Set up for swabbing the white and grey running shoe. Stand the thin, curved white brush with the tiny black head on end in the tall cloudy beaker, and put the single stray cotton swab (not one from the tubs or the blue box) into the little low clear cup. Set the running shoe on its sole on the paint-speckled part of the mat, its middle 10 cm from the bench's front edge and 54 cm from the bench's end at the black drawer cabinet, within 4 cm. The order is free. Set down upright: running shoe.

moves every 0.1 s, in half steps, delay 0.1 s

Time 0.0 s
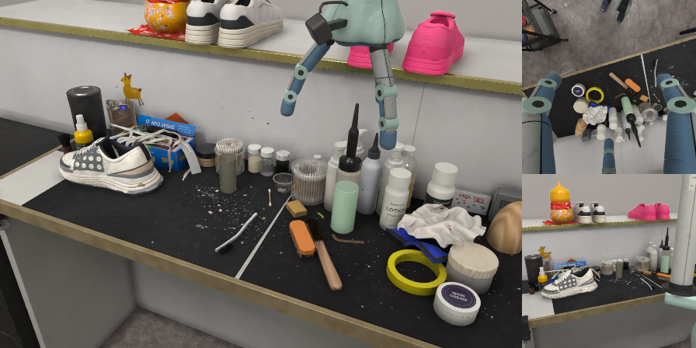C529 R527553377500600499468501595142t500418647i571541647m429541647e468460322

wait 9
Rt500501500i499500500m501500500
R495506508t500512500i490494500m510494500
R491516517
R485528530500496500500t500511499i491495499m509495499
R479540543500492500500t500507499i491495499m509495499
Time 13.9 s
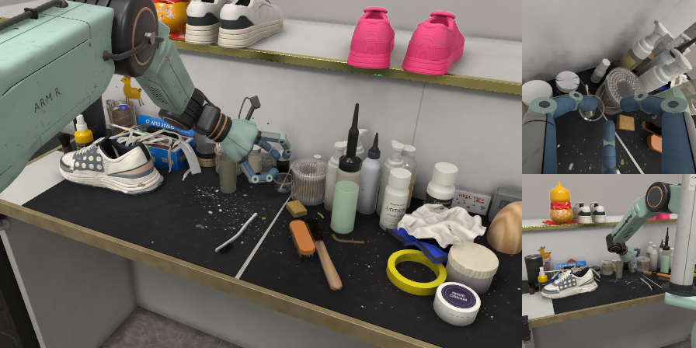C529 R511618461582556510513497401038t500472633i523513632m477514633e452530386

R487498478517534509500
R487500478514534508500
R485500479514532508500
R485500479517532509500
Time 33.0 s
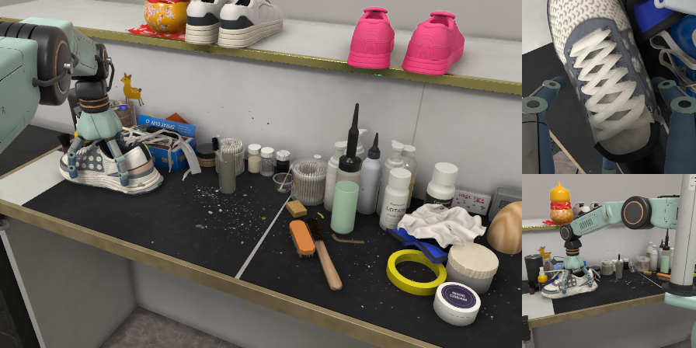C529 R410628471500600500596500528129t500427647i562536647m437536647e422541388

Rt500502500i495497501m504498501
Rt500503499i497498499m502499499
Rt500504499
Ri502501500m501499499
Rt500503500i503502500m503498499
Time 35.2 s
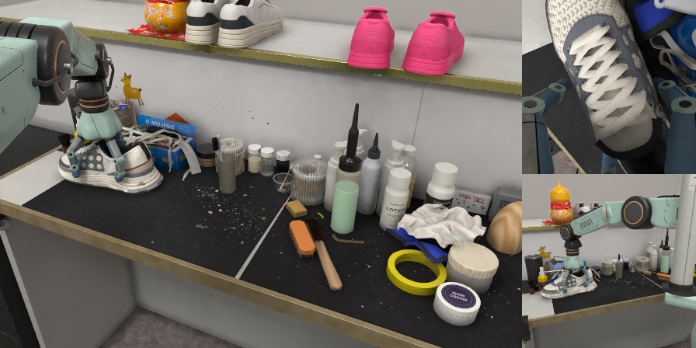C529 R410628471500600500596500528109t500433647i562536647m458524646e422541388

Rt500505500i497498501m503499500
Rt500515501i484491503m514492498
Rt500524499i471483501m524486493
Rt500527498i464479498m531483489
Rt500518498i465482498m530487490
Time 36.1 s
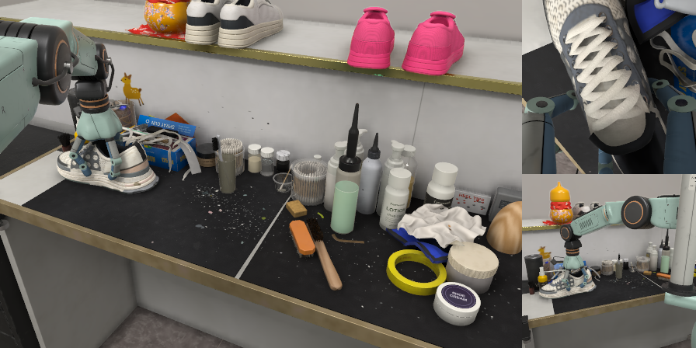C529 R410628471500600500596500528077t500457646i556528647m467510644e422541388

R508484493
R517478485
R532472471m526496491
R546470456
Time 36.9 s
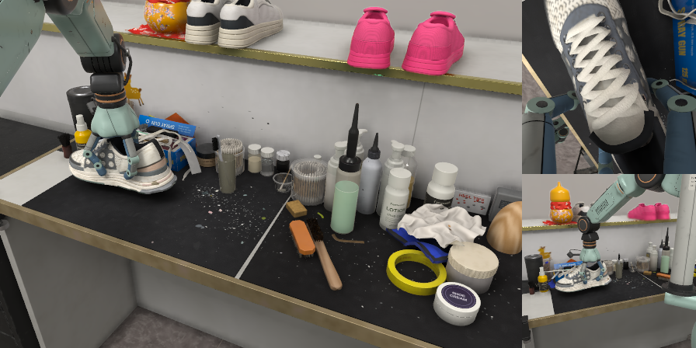C529 R426619456500600500596500528076t500458646i556527647m468509644e432511384

R573490431
R575494434
R577498437499500498500
R578502439
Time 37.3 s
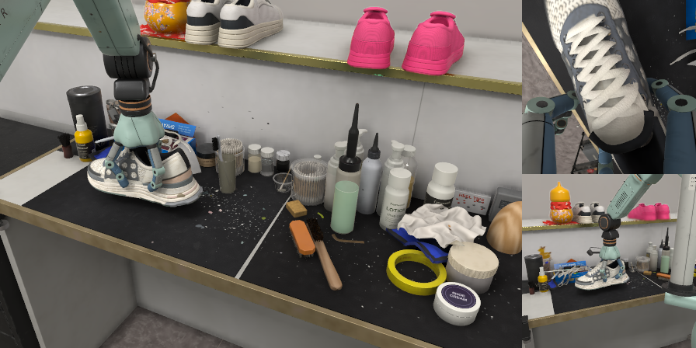C529 R442617441500600500596500528076t500458646i556527647m468509644e443497377

R581508444m526497492
R584512449
R577516458
R566516470
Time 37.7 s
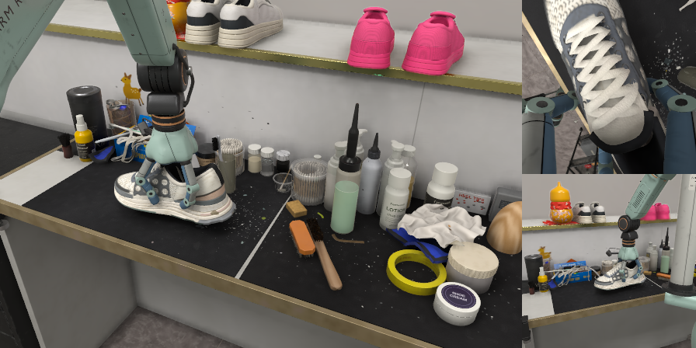C529 R460620429500600500596500528076t500458646i556527647m468510644e453492371

R546512479
R529508487
R513502494
hold
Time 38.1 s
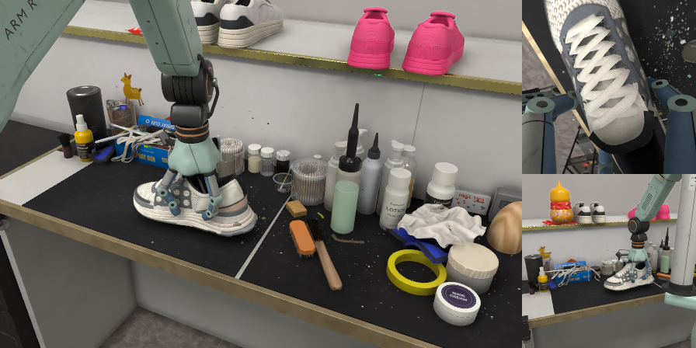C529 R469622425500600500596500528076t500458646i556527647m468510644e459492370

hold
R503502501
R504506500
R506510499
R507514500
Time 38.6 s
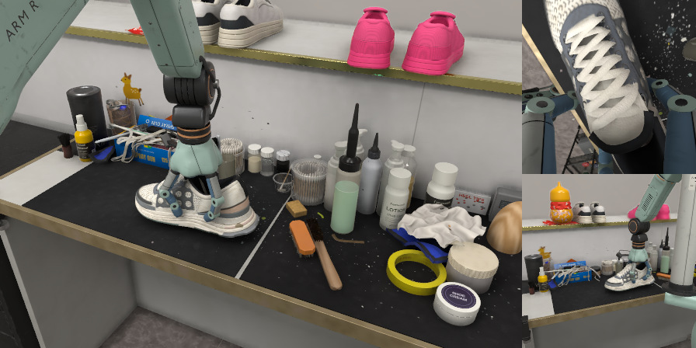C529 R470623425500600499596500528076t500458646i556527647m468510644e460493370

R507516500
R505516501t500508498i474487498m518494494
R503512501t500503500i491496501m507499499
Rt500499501i501501500m499500502
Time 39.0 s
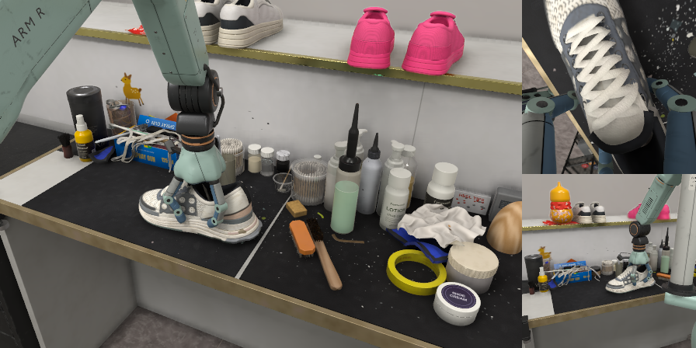C529 R471627425500600499596500528076t500458646i556527647m468509644e461496371

R500500500t500497501i503502500m498502502
R500500500t500495500i503502500m496503501
Rt500477500i513510500m477518502
Rt500462498i514513499m463528499
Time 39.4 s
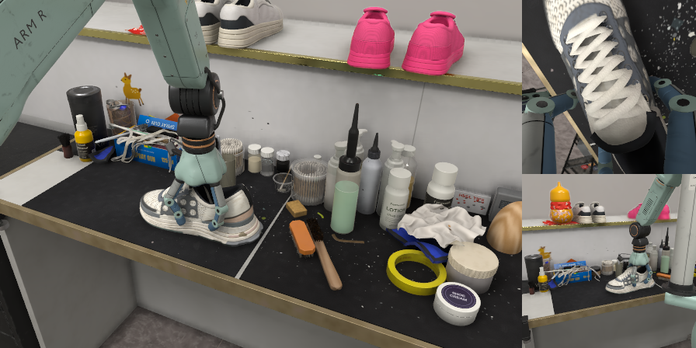C529 R472627425500600500596500528083t500455647i560530647m465510646e461496371

Rt500468499i510510499m466528499
Rt500485500i501503499m481517498
Rt500496500m495507499
R500498500t500498500
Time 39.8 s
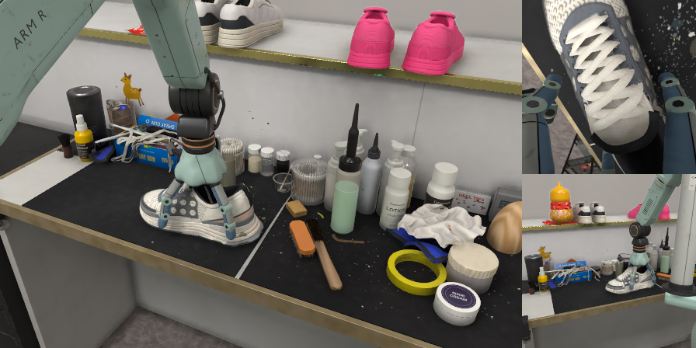C529 R472627425500600500596500528142t500418646i573541647m428540646e461496371

R500494500t500498500
R500484500t500501500
R500468500t500501500
R500450500
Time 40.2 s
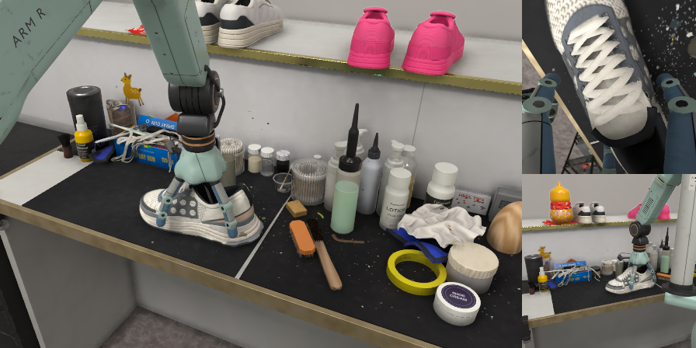C529 R472626425500600500596500528142t500417647i571540646m429541646e461495371

R499432498
R498418497
R497412490
R494416487
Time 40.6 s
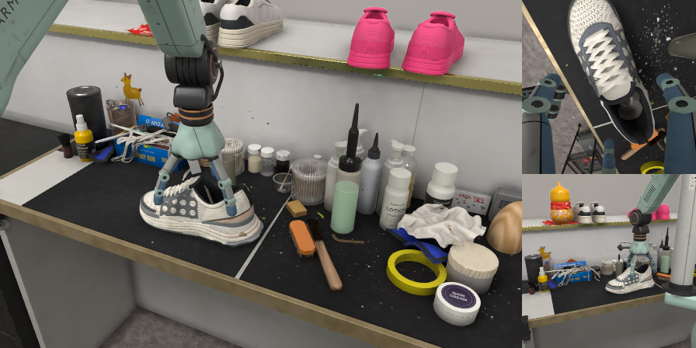C529 R471611424500600500596500528142t500418646i571541646m429541646e459486365

R492426484
R492442484
R494460487
R496480493
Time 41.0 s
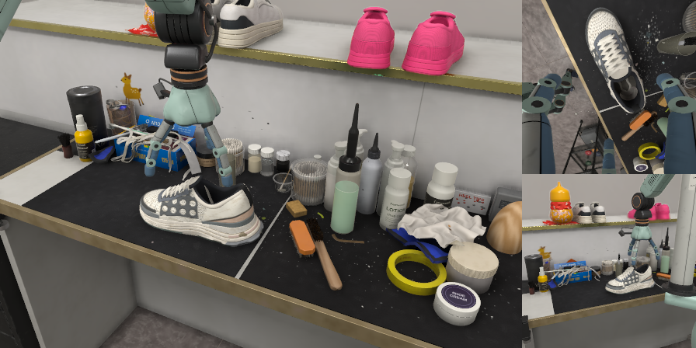C529 R470595421501600500596499528142t500418646i571541646m429541646e457475356

R498492497
hold
R500500500
hold
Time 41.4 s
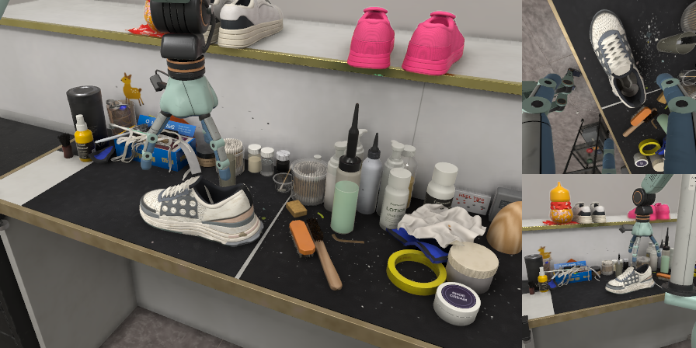C529 R469592420500600500596500528142t500418646i571541646m429541646e456474354

hold
hold
hold
hold
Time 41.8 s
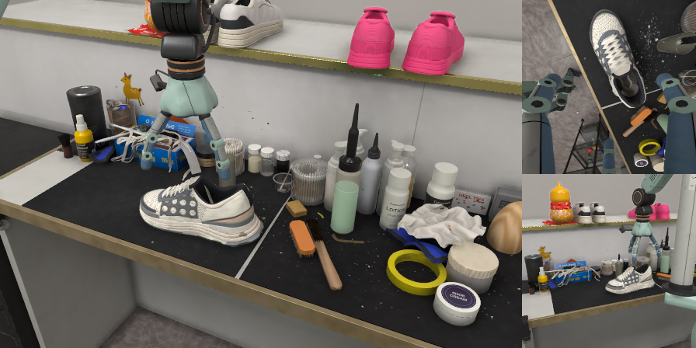C529 R469592420500600500596500528142t500418646i571541646m429541646e456474354

hold
hold
hold
hold
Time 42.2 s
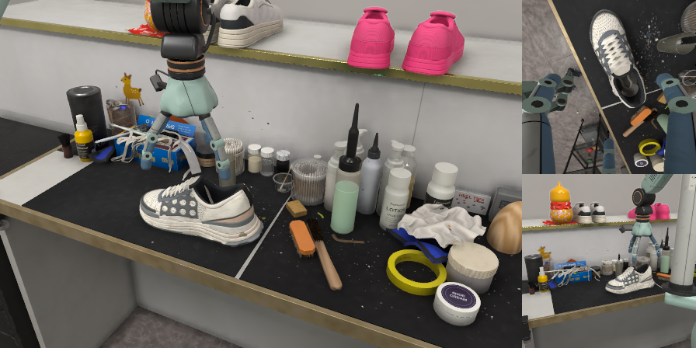C529 R469592420500600500596500528142t500418646i571541646m429541646e456474354

done
